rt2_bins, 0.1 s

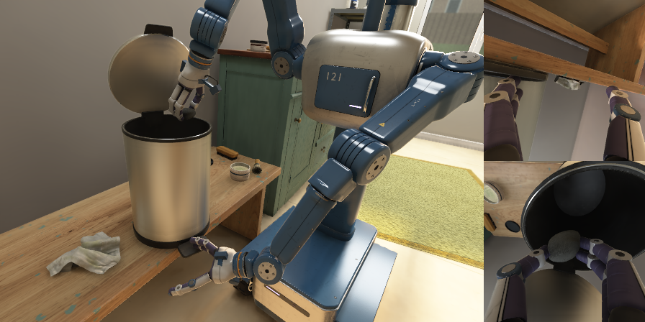R 433 -348 386, -2 -42 -91, 98 17 -10, 37, tips 0 -28 146, 12 27 147, -12 26 147. L 574 -181 21, 37 -86 -34, 87 45 -18, 126, tips 0 75 145, 12 -74 147, -12 -74 147. Camera 909 231 567, -73 -55 -41, -63 77 7

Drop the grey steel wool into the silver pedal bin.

0 134 129 122 131 124 132 187 128 128 128 128 128 128 128 128 128 128 128 128 128 128 128 18 128 128 128 128 128 128 128 128 128
